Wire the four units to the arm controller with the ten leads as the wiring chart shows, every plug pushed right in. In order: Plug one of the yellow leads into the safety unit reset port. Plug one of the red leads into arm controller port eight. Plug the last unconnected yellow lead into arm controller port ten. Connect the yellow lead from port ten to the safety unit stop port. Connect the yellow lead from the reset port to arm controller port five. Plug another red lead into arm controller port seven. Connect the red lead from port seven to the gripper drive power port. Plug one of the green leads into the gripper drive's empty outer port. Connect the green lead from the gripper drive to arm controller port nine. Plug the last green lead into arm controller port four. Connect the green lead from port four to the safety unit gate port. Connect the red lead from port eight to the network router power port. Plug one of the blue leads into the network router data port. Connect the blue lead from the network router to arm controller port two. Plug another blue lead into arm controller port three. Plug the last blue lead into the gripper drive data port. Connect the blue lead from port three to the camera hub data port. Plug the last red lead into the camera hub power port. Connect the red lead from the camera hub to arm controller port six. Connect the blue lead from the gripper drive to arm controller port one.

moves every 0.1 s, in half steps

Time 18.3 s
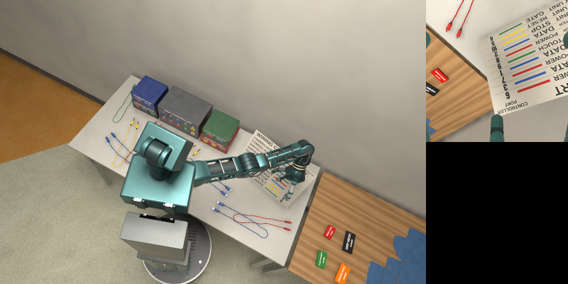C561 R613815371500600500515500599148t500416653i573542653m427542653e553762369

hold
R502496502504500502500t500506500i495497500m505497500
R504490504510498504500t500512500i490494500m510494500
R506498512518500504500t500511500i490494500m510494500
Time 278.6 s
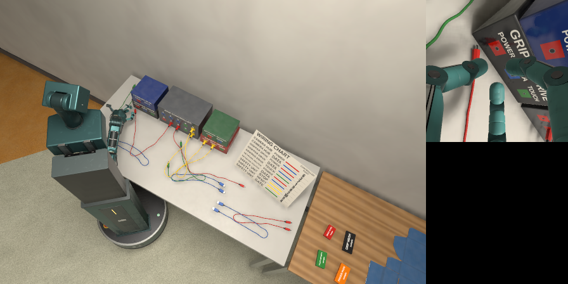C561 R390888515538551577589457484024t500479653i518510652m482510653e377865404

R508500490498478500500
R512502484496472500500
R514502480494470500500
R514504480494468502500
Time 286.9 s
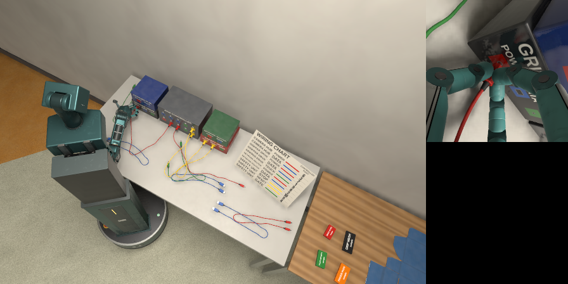C561 R395896526541557572589459482004t500486651i502501646m488507652e378865417

hold
hold
R504504506t500511495i496498498m514491492
R504506506t500510496i497498499m512491493
R502506504t500509496i498499499m511492494
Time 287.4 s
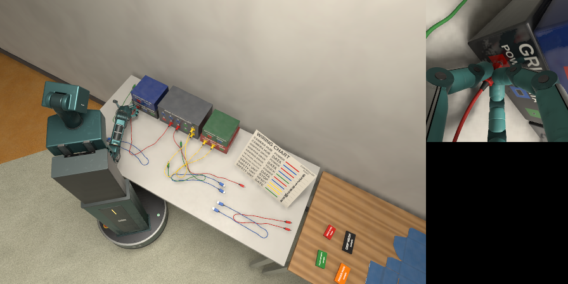C561 R395897526541557572589459482004t500486652i502501646m488507652e378865417

Rt500507497i499499500m508494496
R502504504t500502499i499500500m503498499
Rt500499500i501500500m500500499
Ri501501500m499500500
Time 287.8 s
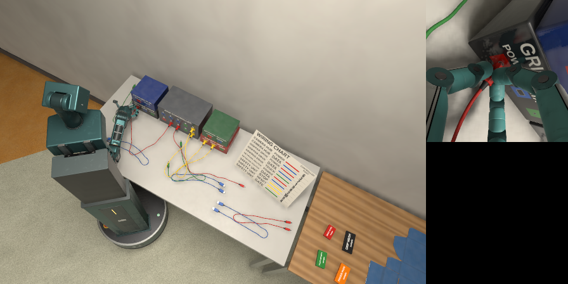C561 R395897526541557572589459482005t500485652i502501647m487508652e378865417

Rt500498499i502501500m499501499
Ri502501500
hold
hold
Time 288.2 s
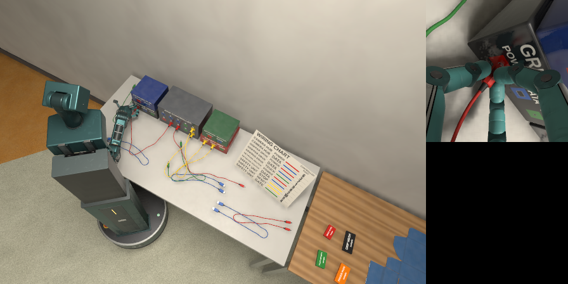C561 R396897526541557572589459482009t500483651i504503647m485508651e378865417

R498500498502500500500
R496502492508498496500
R494504486516498490500
R492506484520498488500
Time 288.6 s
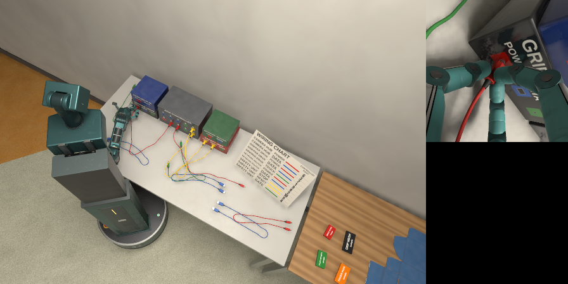C561 R395898525543549576587456479009t500483651i505503647m485508651e377866413

R490506482520498490500t500500502i509505506m500500501
R492508484520498490500t500500501i506504505m501499500
R494510486518498490500t500503499i501501502m506497498
R496506492t500501500i504502501m501500500
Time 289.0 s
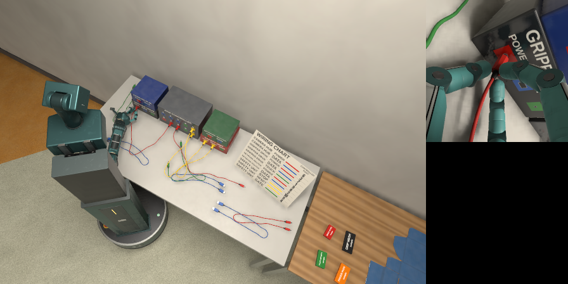C561 R393899522545535582584453474010t500485651i510506651m488507651e377865405

R498502498i504502501
Rt500499501
hold
Rt500502501i499499501m501499501
Rt500504500i497498500m503498500
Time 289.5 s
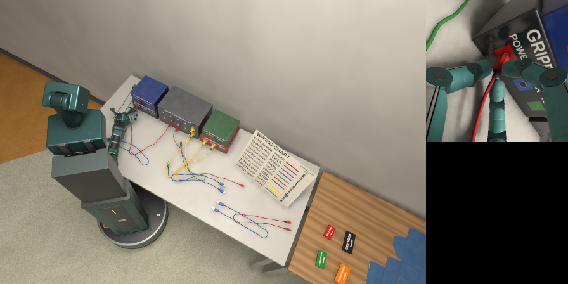C561 R393899522545535582584453474015t500484652i514508652m486508652e377865404

Rt500505500i496498500m504498500
Rt500503499i497498499m503498499
Rt500505498i494496497m506496497
Rt500507496i491495495m509495495
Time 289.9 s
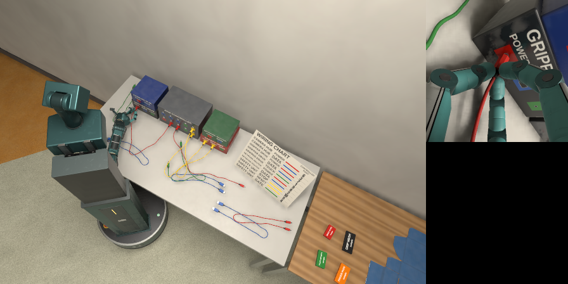C561 R393899522545535582584453474006t500489652i510506652m490506652e377865404

Rt500504498i495497497m505497497
R500498500t500504498i496498498m506497497
R500498500t500505498i495497498m506496497
R500494500
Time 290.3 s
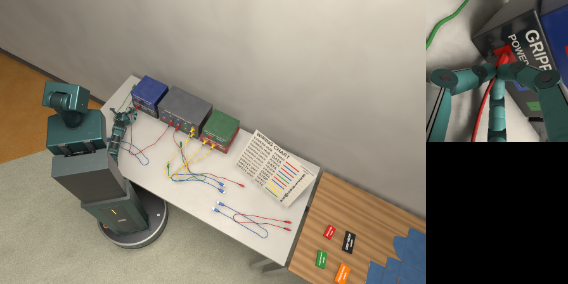C561 R393899522545535582584453474003t500490652i508504651m490506652e377865404

R500492500
hold
R502498502
R504498506
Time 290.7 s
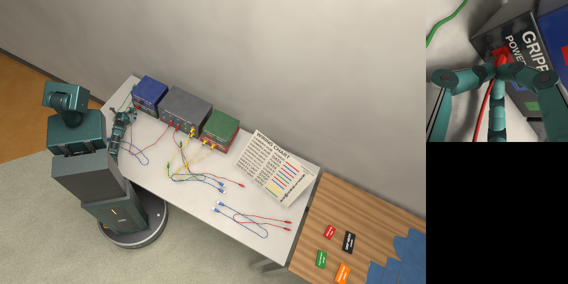C561 R393898522545535582584453474003t500490652i507504651m490506652e377865404

R506498512
R508500516502500500500t500506497i495497497m508495496
R510500520t500507497i494497496m509495495
R512500522i494496496m510494494
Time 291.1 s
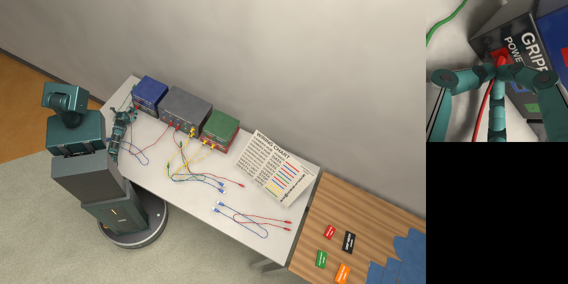C561 R394898523544535583585453474002t500490652i506503649m490506652e377865405

R513500524
Rt500508496
hold
hold
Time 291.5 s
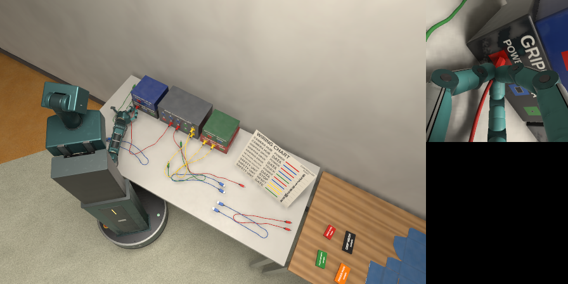C561 R394898524544535583585453475001t500490652i505503649m490506651e377866407

R506500510t500510495i492495496m513493493
R502500504
R502500504t500506497i496498498m509495495
Rt500499499i504502501m501499499
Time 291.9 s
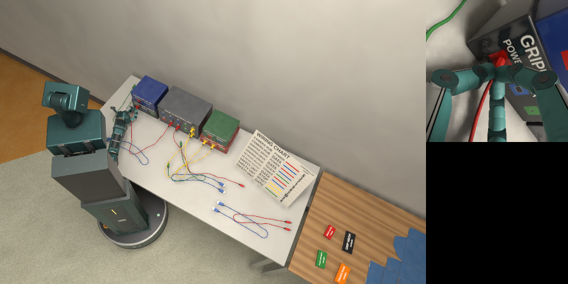C561 R394898524544535583584453474001t500490652i505503649m490506652e377865406

Rt500493501i510505503m495503501
Rt500493501i511506504m495503501
Rt500493501m494503501
Rt500497500i504502501
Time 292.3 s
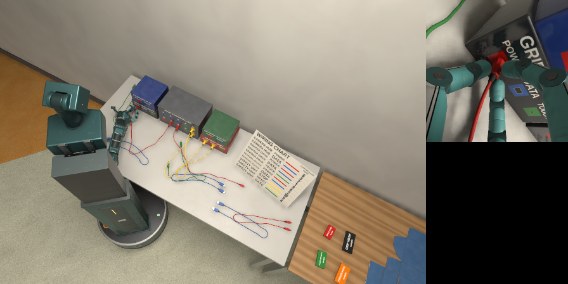C561 R395898524545534583584453474017t500483653i514508652m486508652e377865406

Rt500499500m499501500
R498498498t500498500i502501500m498501500
R496492492i503502500m498501500
R494486486498500500500t500498500
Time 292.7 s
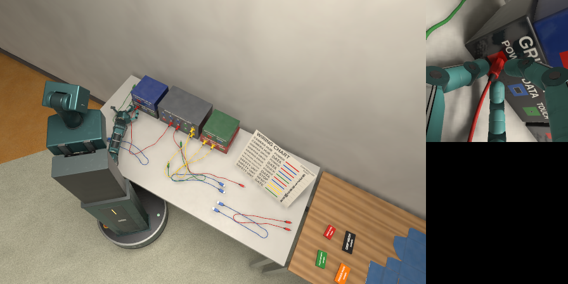C561 R394897524545534583584453474022t500480653i516510652m483510652e377865406

R490476480492500504500
R485468474484500508500
R485468472482500508500
R487474476484500508500
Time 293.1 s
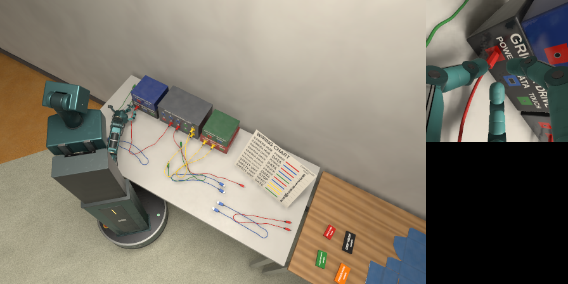C561 R391891518543544579587455479025t500479653i518511652m482510653e377865404

R492480482488500506500
R494486488492500504500
hold
hold
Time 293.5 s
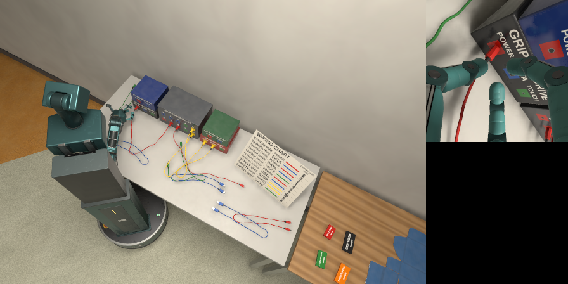C561 R390888515541550576588456482025t500479653i518511652m482510653e377865404

R500500500
hold
R498496500
R484486506500502500500
R468476515
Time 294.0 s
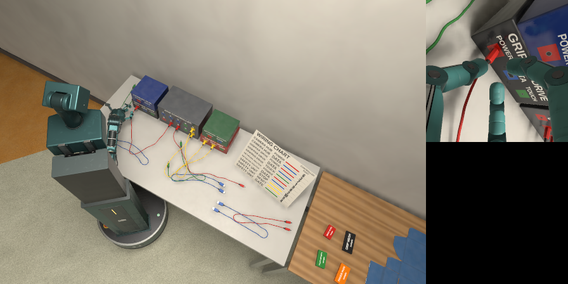C561 R387886516542550576588456481025t500479653i518511652m482510653e377865404

R451476533498502502500
R439484555498504502500
R440496575498504502500
R450508587496504502500
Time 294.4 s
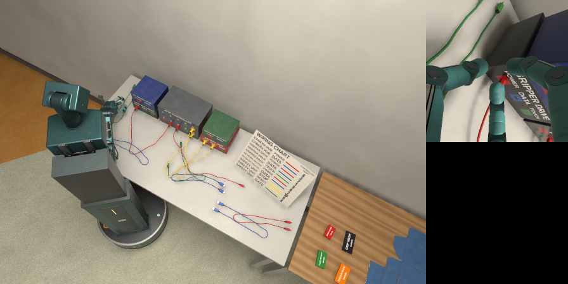C561 R377884527543551574588457479025t500479653i518511652m482510653e376865418

R468514595496504504500
R486516598498504504500
R500518600498504502500
R512520600498504502500
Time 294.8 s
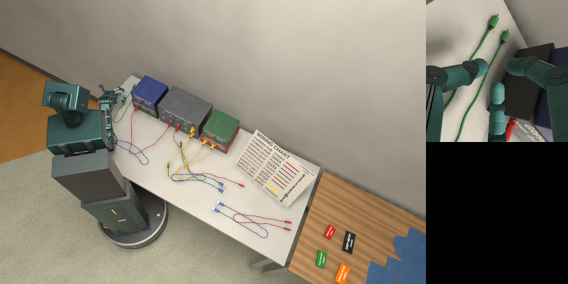C561 R373887548545554571588458476025t500479653i518511652m482510653e373861439

R520524592498502502500
R522526580498502502500
R519524558498500502500
R517520536498500502500
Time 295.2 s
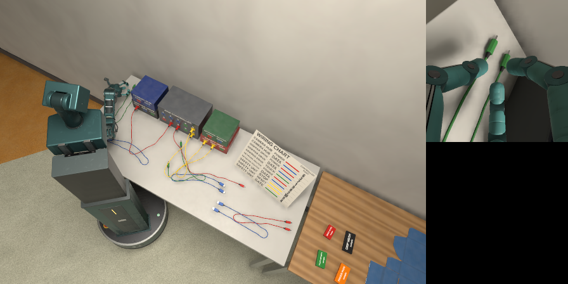C561 R377893566546556569588458475025t500479653i518511652m482510653e372853455

R510512518
R504504506
hold
hold
R510510516t500499500m499500500
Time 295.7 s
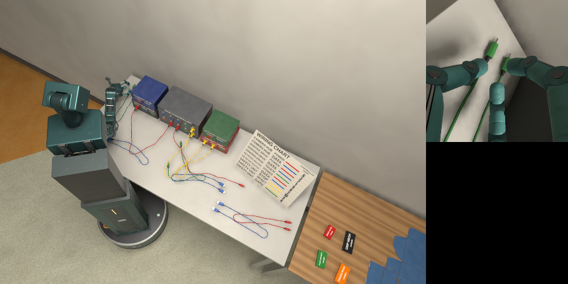C561 R377894567546556569588459475025t500479653i518511652m482510653e373852458

R521518532
R527520541
R527524543500502500500
R521524534
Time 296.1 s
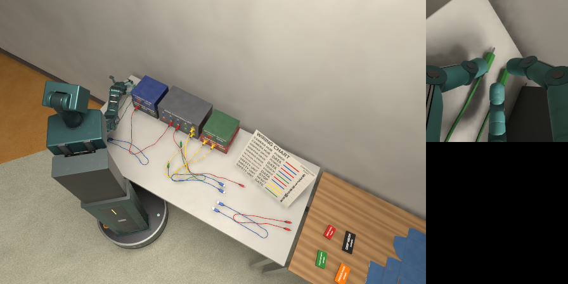C561 R382898574546556569588459475026t500479653i518511652m482511653e374845467

R510522520
R504522510
R502520506
R502512502
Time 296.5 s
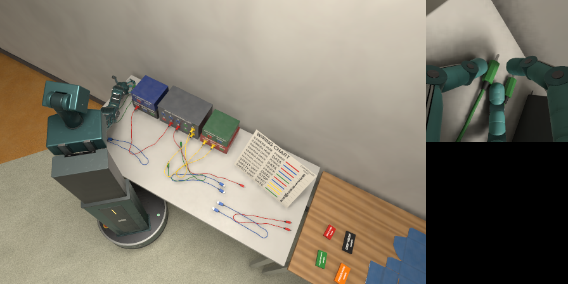C561 R384903579547556569587459474026t500479653i518511652m482511653e375838474

hold
hold
Rt500504500i496498500m504498500
hold
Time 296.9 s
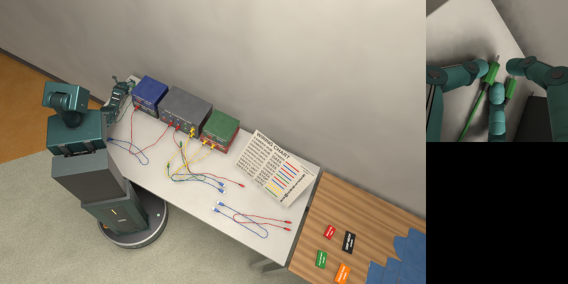C561 R384903579546556569587459474021t500481652i517510653m483510652e375838474

R500506500t500504500i496497500m504498500
R500506500t500504500i495497500m504498500
Rt500502499i496498498m503498498
R500508498t500505498i493496496m507496496
